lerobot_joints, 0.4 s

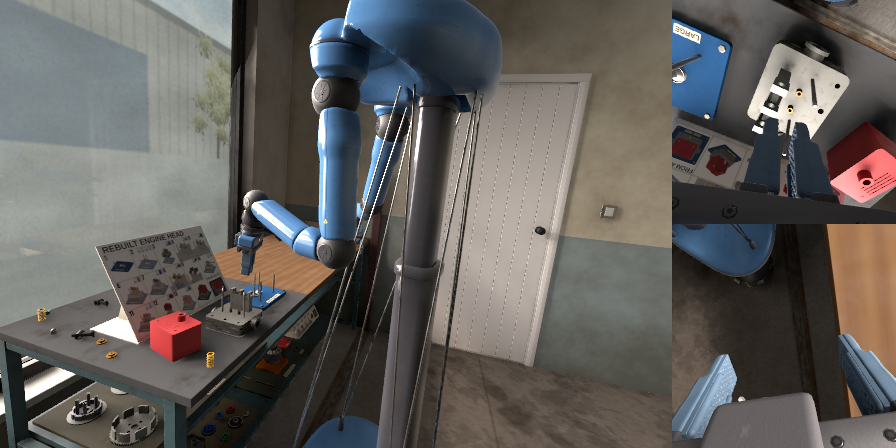R joints 56 27 58 9 -107 -157, 347 -552 122, -8 40 -91, 98 21 0, 94. L joints -9 -12 123 0 -102 32, 383 166 191, 15 -3 -99, -37 92 -8, 13. Torso joints 831. Base. Camera -298 903 527, 45 -88 -17, -88 -46 8
{"right_j1.pos": 56.0, "right_j2.pos": 27.4, "right_j3.pos": 57.6, "right_j4.pos": 9.1, "right_j5.pos": -107.2, "right_j6.pos": -157.1, "right_grip.pos": 100, "left_j1.pos": -9.2, "left_j2.pos": -11.6, "left_j3.pos": 122.6, "left_j4.pos": 0.1, "left_j5.pos": -102.0, "left_j6.pos": 31.6, "left_grip.pos": 13, "t1.pos": 831.0, "forward.pos": 0.0, "left.pos": 0.0, "turn_left.pos": 0.0}

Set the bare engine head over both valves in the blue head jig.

{"right_j1.pos": 56.1, "right_j2.pos": 27.4, "right_j3.pos": 57.7, "right_j4.pos": 9.1, "right_j5.pos": -107.3, "right_j6.pos": -157.1, "right_grip.pos": 100, "left_j1.pos": -10.2, "left_j2.pos": -5.3, "left_j3.pos": 112.0, "left_j4.pos": -0.1, "left_j5.pos": -103.4, "left_j6.pos": 23.1, "left_grip.pos": 37, "t1.pos": 831.0, "forward.pos": -0.1, "left.pos": -0.1, "turn_left.pos": 0.0}
